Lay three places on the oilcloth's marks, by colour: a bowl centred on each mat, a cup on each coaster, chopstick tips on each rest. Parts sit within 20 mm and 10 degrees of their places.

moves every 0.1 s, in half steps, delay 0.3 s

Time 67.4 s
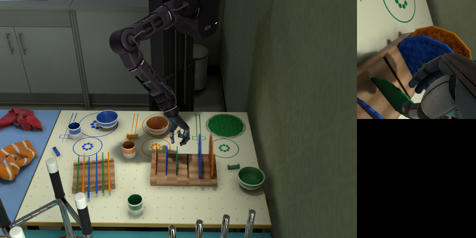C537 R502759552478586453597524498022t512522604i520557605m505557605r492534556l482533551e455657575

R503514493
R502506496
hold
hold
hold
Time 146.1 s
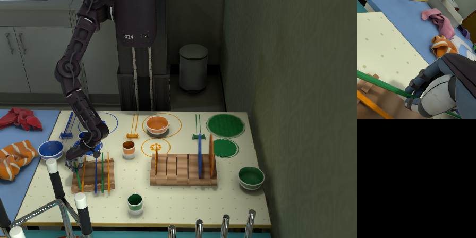C537 R401777532493600499402493484003t512530604i520544606m505548604r492535551l482534547e397690577

R578468537515442476500e466460498
R583470539517436477500e473472501
R587474541517436481500
R590474540515436487500
R593476541515434491500
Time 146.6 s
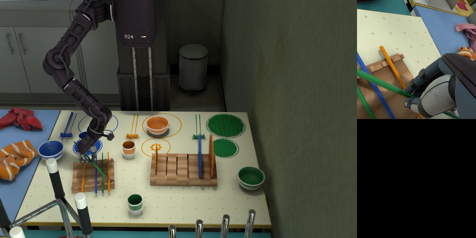C537 R417770540510599509418513445003t512530604i520544606m505547604r492535551l482534547e389680575

R594476539514432493500
R595478542511434496500e541478477
R596478545507434499500
R595478546499434502500
R597476547493432501500
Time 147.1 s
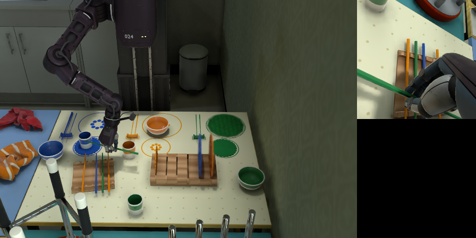C537 R441764551508596528465529411003t512530604i520544606m505547604r492535551l482534547e391676573

R595476546489432500500
R595478548486434498500e545522498
R595482548483436495500e532542507
R590484548480436491500e531540509
R583488545479440488500e528536510
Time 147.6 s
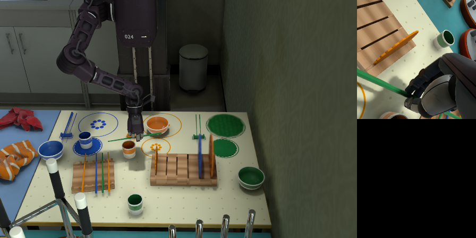C537 R465758562490597524523525406003t512530604i520544606m505547604r492535551l482534547e406672568

R576492540480446487500e517546516
R562494532484456486500e508542517
R542496523490470489500
R524498515494482493500
R510500507497492497500
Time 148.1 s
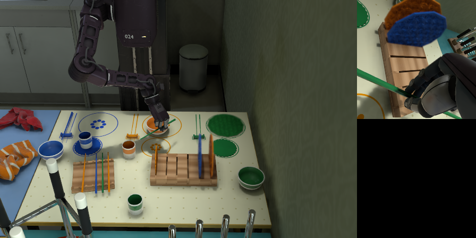C537 R487755573492600500570506429003t512530604i520544606m505547604r492535551l482534547e414683570

hold
hold
hold
hold
hold
R500502500
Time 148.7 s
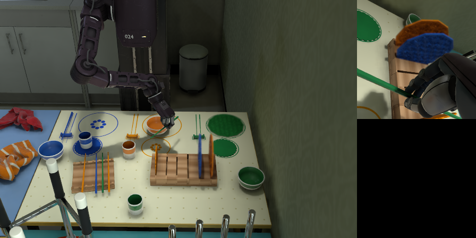C537 R492754575496600495578500437003t512530604i520544606m505547604r492535551l482534547e415686571

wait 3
B498500504
B494501515
B487503531
B481505546
B476505558
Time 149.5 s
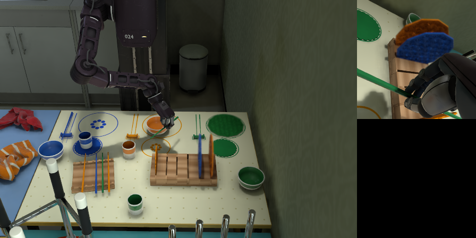C537 R492755575496600495578500437003t512530604i520544606m505547604r492535551l482534547e415686572

B473505566
B470506571
B470506570
B472505566
B476504558
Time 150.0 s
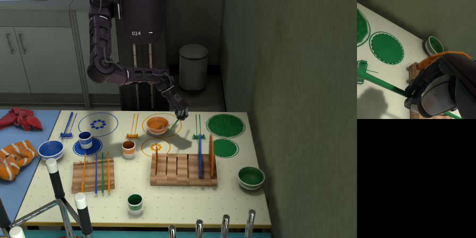C537 R508754592497600495588500452003t512530604i520544606m505547604r492535551l482534547e433686575

B482504545
B488503531
B494501515
hold
hold
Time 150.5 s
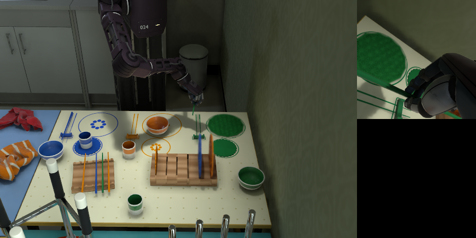C537 R524754619498600494596500473003t512530604i520544606m505547604r492535551l482534547e454686585

hold
hold
hold
R503534503e486538516
R504572502e483564529
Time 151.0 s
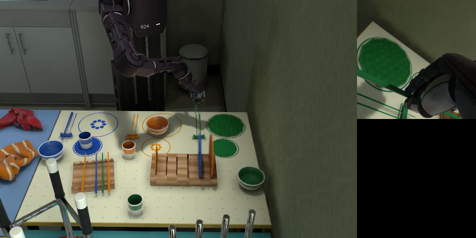C537 R525754622499600494597500475003t512530604i520544606m505547604r492535551l482534547e456686586

R502600501e489568539
R504608502
R503600503e491566551
R501586503e490558548
R499566502
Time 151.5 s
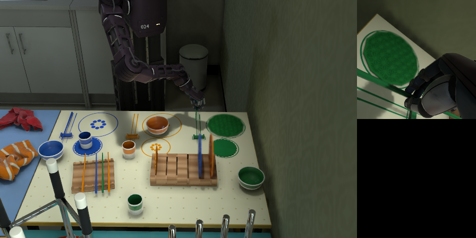C537 R525767622498600494597500475003t512530604i520544606m505547604r492535551l482534547e454696592

R499544502
R501526503
R502512501
R502504501
hold
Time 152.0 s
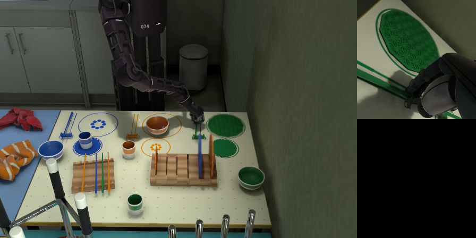C537 R526788622498600494597500475003t512530604i520544606m505547604r492535551l482534547e453708602

hold
R501498503500494500500
R501498503500490500500
R501500503500490500500
R501502503500492500500
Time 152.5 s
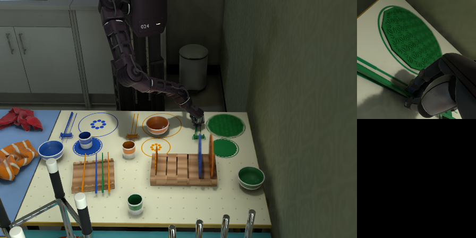C537 R526789622499600494597500475003t513530604i520544605m505547604r492535551l482534547e453709603

hold
R502500501
hold
hold
Rt501503499i500499499m500499500
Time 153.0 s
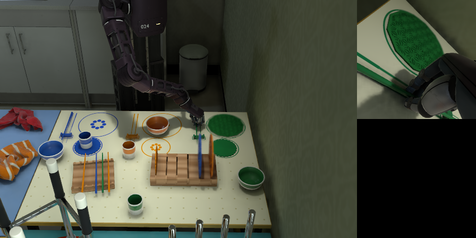C537 R526789622499600494598500482003t513530604i520544605m505547604r492535551l482534547e453708602

R501498503t500501500i500499500m500499500
R501496503t500499500i500501500m500501500
R500494500t500496500i500503500m500504500
R499482497t500495500i500505500m500506500
R501466494497500501500t500492500i500513500m500508501r500500502l500500501
R502446477493498501500t500494500i500511500m500506501l500499502e501462463
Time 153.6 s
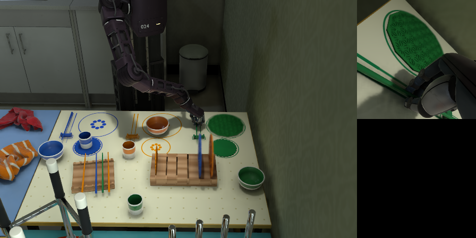C537 R526789623499600494598500482004t512530604i520545606m505547604r492535551l482534547e454708602

R501432457490496502500m500504501l500499502e502444451
R500426430486494502500m500502500r500500502l500499502
R501424409481492503500
R500426395479492504500
R503430390479492504500r500499501e481434459
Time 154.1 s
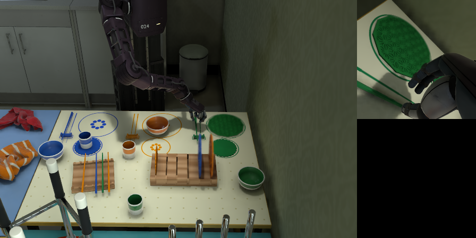C537 R526778617499599490599500484023t512521604i520557605m505556605r492535553l482533548e453701595

R501434389479492502500
R500436386479492502500
R500440391479492502500
R502444392478492501500
R501454404479492502500e498448486
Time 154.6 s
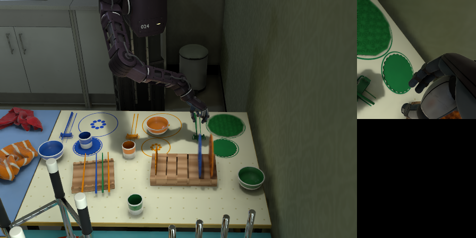C537 R526759589498596472600500491024t512521604i520558605m506557605r492534555l482533550e449683583

R501464419484494502500e504456491
R502474442489496500500
R501486463494498499500
R501494483
R502496496497500501500
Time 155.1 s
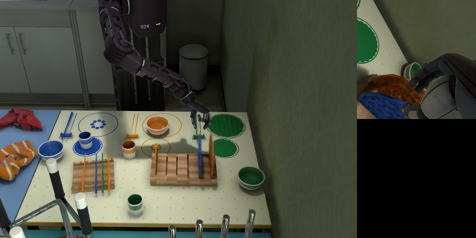C537 R526746562499590456600500498024t512521604i520558605m506557605r492534555l482533550e448668578

hold
hold
hold
R500500504
R499508502
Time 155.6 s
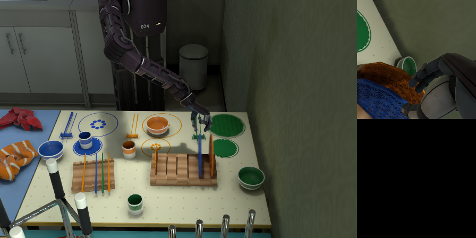C537 R526744556499588453600500499024t512521604i520558605m506557605r492534555l482533550e448666578

R498520495
R499528488500502500500
R499530487
R500524491500502500500
R501518494
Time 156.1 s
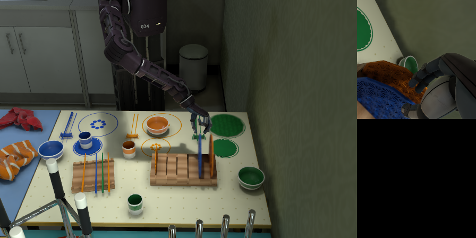C537 R525747555499588453600500499024t512521604i520558605m506557605r492534555l482533550e448668578

R501510498
hold
hold
hold
hold
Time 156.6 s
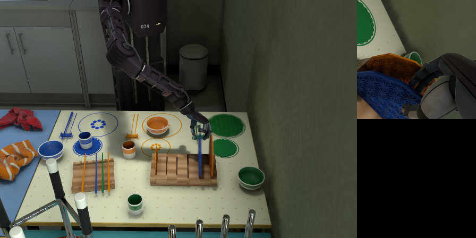C537 R525752553499588453600500497024t512521604i520558605m506557605r492534555l482533550e449673579

Rt500505500i500495500m500495500
R501498503500498500500
Ri500494500m500495500
R499498502500498500500t500504500i500494500m500495500
Ri500494500m500495500
Rt500504500i500494500m500495500
Rt500504500i500494500m500495500
Rt500504500i500494499m500495500
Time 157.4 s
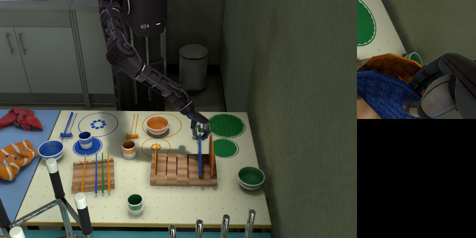C537 R525752553499588453600500499012t513526604i520551606m506551605r492534555l482533550e449672579

Rt500504500i500496499m500495500
Rt501509497i498495498m499497498l501500500
Rt503526487i496488494m499490493r500500498l501501499
R501496503t506538475i494480489m498483487l501500498
R503482503t507539472i494478487m497481486r500500497
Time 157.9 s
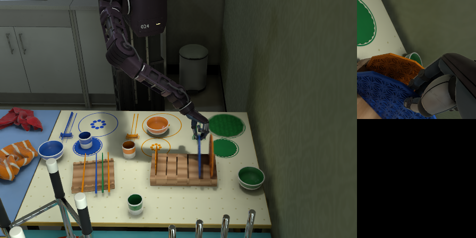C537 R525752553499588453600500499001t513530605i521544606m506544606r492534555l482533550e449672579

R501464503i494477487m496480487l500500498
R501452503t507538474r500500498l500500498
R499450502r500500498
R499460502m498480486r500500498l500500498e499462493
R501474503
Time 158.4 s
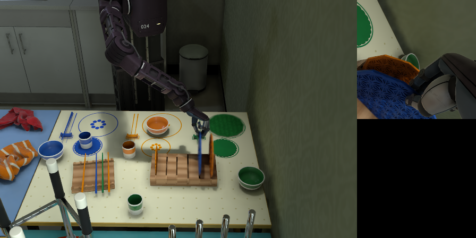C537 R525747553500589453600500499000t513533603i520544605m505544605r492534552l482533547e448670578

R503486503t507538473r500500498l500501498
hold
hold
Rr499501499l500501499
hold
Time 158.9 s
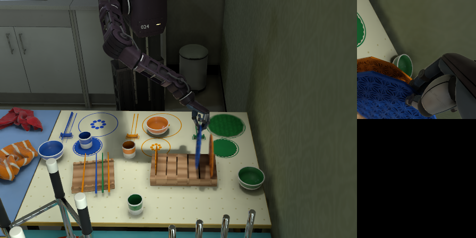C537 R525740553499589453600500499000t513533603i520543605m505544605r492533549l482534544e448662577

hold
R500498529
R501498557r500501499
R502498580
R501498588498500499500
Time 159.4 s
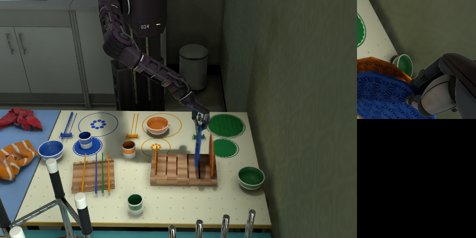C537 R525740553499588453600500499000t513533603i520543605m505544605r491534548l482535543e448662577

R502500595e503516503
R499498596e513514506
R492498593501502503500e513514506
R478494584504504506500e509510504
R453488571508510512500e496496498
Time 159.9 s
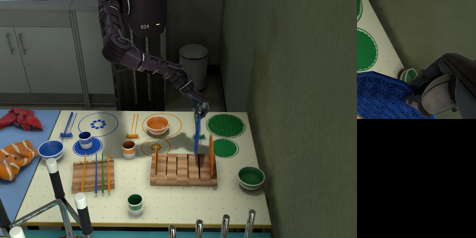C537 R525740574500588453600499499000t513533603i520543605m505544605r492535547l482535543e446666577

R427484555510516517500e484482493
R403484542514520524500e467478490
R387488533517526527500e453478488
R378498529520528529500e443484490
R376508528521530527500e445478491
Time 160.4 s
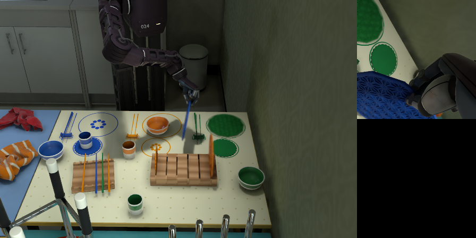C537 R513737593488590459599509491000t513533603i520543605m505544605r492535547l482535543e446667577

R376516528524530526500e443478495
R375520526524532526500e433488499
R377522527524532526500e422498503
R374524528524534524500e412506511
R377524527525534522500e393508519
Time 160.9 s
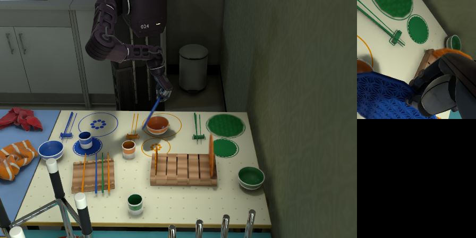C537 R480739601460590483589534471000t513533603i520543605m505544605r492535547l482535543e432662575

R375524526526534520500e385510532
R377528527526534520500t506538474r500501500
R381536526527534518500e387510553
R387546524527536518500e387524568
R391556524526534516500e396530577
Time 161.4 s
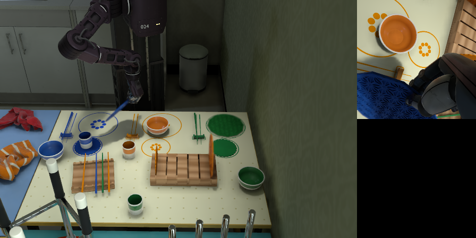C537 R446745609444581518569558457000t513533603i520543605m505544605r492535547l482535543e406664579

R406562520522528514500e429528563
R428568514517522510500e462530542
R463570505510514507500e495534515
R489572495503508503500
R510570487
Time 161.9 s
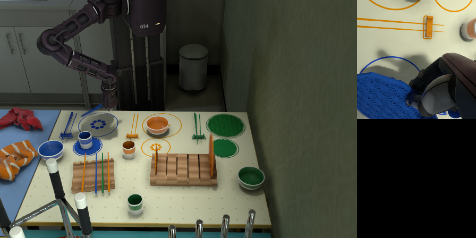C537 R418758616443565551547576456000t512533603i520543605m505544605r492536547l482535543e381669596

R519570482500500500500
R521564483
R517560486
R513550490t507537475m498479485
R507540494
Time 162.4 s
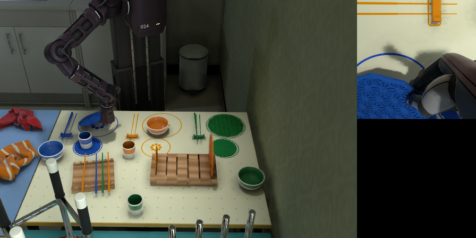C537 R417777614445561556543579456000t512533603i520543606m505544605r492536547l482535543e386680595

R504524495i493476486m498478483
R503514499
R503506499
R502502501
hold
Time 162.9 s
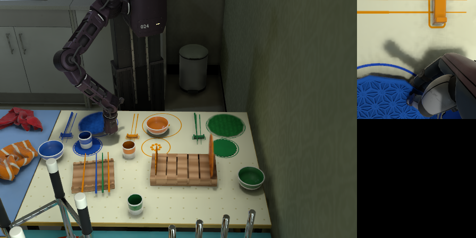C537 R419788612444561557542579457000t511534603i520544606m505545606r492536547l482535543e394688594

hold
R502500501495500496500t504521490i496486494m499488492
R502500501491500491500t501500500i500499500m500499500
R500498500487500485500t500498500i501501500m500502500
R499498502482500481500t501496500i502502499m500504500
R498496504476500474500t500491500i500511499m500511499r500500501l500500501
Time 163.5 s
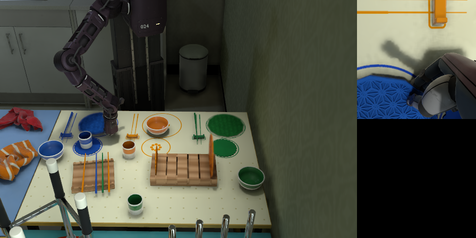C537 R420788612445562555543578455000t511533603i517546606m505545606r492536547l482535543e394688594

R498496504470500469500t501485500i501515498m500516498r500499504l500499503
R498494504468500468500t501488501i500512498m500516498r500499503
R501496503474500475500t501495501i500507500m500513499r500499505l501499504e462492531
R508502497501500503500t500500501r500499504l500500503
R514504489527500527500m500499501r500499504e562502444
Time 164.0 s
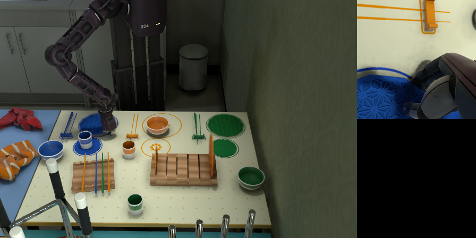C537 R420788611460582540558557441024t512520604i520558605m505557604r492535550l482534545e384686600

R518494484517500516500i500501501r500500502l500500501
R516482483490500489500t500501500m501501503r500500501l500500501
R512466483477504477500i500499500m501500502
R510454478481510483500i500498500m500498500
R511452461492522494500m500498500l501499501
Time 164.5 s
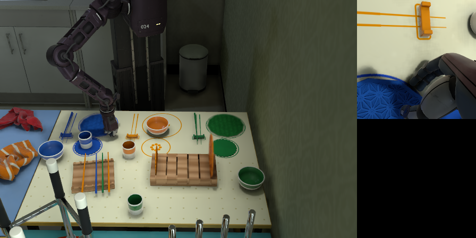C537 R422787609459581542557558442031t512518605i520562605m505562605r492534555l482534549e386685598

R509456445503536503500
R502470431510552507500i500499500m500499500
R494482423513564506500
R492490420510570502500e514490482
R491494417506572501500
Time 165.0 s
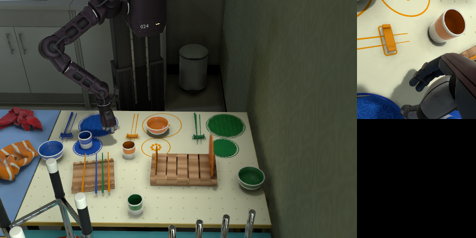C537 R425776599474588541547548426029t512519605i520560605m505560606r492534555l482533550e378678601

R491498417502572501500
R492500420497572501500
R492500424490570502500
R491500426484568506500
R490498428480568511500
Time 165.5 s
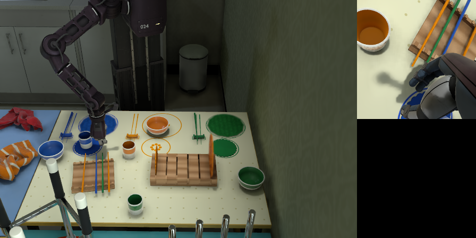C537 R423774577505584554493554416028t512519605i520559605m505560606r492534555l482533550e381675597

R493498431476566516500e527512483
R495500432473564521500e538516478
R499502434473564525500
R500504435476564531500
R500508436478562534500e591534466
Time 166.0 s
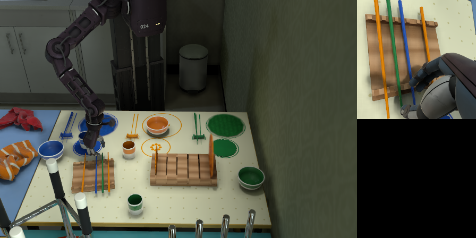C537 R421774557525593529440538430028t512519605i520559605m505560606r492534555l482533550e386678594

R502510442482554536500
R503508449485546533500
R502508466491534526500
R503506479496524520500
R502502490498512510500
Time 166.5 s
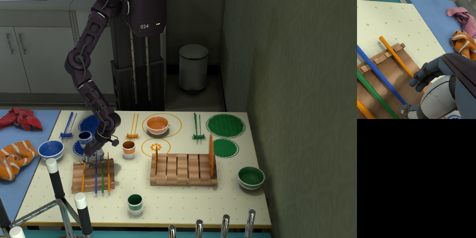C537 R420777539505600502405505469028t512519605i520559605m505560606r492534555l482533550e406686587

R501500498498504504500
R499498502
hold
hold
hold
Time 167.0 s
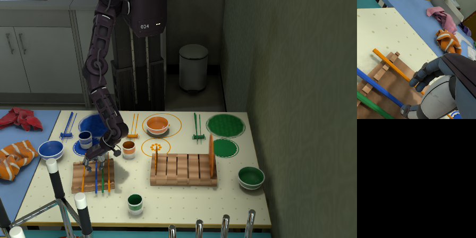C537 R419778535493600498402493484028t512519605i520559605m505560606r492534555l482533550e422693586

hold
hold
R501498503
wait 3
Re504492495
R501498503
R504500502t500505500i500495500m500494500e511494494
R501512503500502500500e521508503
R501524503500504500500t500505500i500495500m500494500e535524511
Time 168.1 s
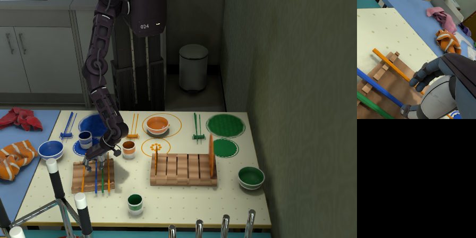C537 R420778535493600498402493484028t512519605i520559605m505560606r492534555l482533550e422692586

R502532501t500501500i500499500m500499500e549540522
R502532501500502500500t501513496i499493498m500493497r500500499l500500499e561546529
R499524506499502502500t500502499i500498499m500498499r500500501l499500500e561542531
R499514508499502502500t501511496i500494498m500494497r500500499l500500499e548530525
Rt502517493i499491497m499491496r500500497l501500498e525514513
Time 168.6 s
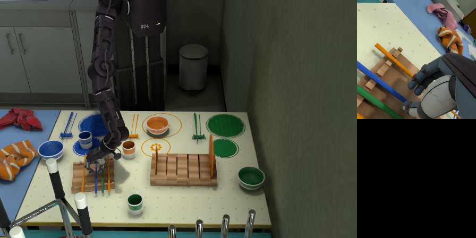C537 R420782534494600499401493485017t513524605i520554605m505554606r492534555l482533550e429696587

Rt502520492i499490497m499490496r500500497
Rt501511496i499494498m499494498r500500498l501500498
Rt500502500i500499500m500498500r500500498l500500498
Rt500496502i500501501m500501501r500500498
Rt500495502i500502501r500500498l500500498
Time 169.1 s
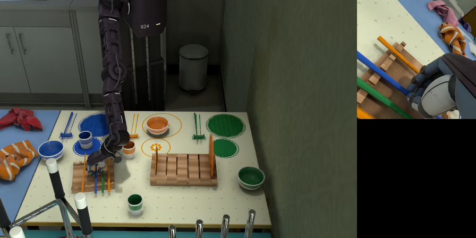C537 R420786535493600499401493486000t513537601i519546603m505547603r492534553l483533548e439702592

Rr500501498l500501498
Rt500500501i500499500m500499500
Rt500501500
Ri500499500r499501499
Rr499501500
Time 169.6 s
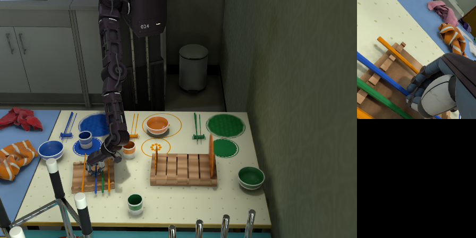C537 R419786535493600499401493486002t513533603i519548604m505547604r492534550l482533545e439702592

Rm501499500l500500501
R501504503501498498500r500500501
R503506503501496498500m500500501
hold
R501502503500498500500m500498500
R501500503m500498499r500500501
Rm500498499
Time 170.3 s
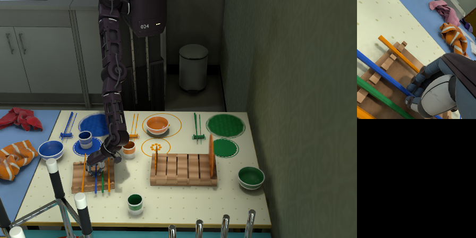C537 R419787535494600499401494485003t513532603i519548605m506548605r491535550l482534545e439702593

hold
R502494501e488492493
R503480499e449468471
R500466500e428448460
R497460503e435446465
R498460504e452456475
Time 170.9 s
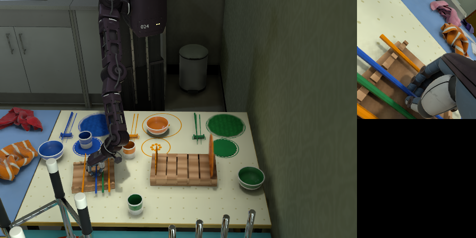C537 R420787535494600499401494484004t513532603i519548605m505548605r491535551l482534545e438702592

R503466503
R501476503
R501488503
hold
hold
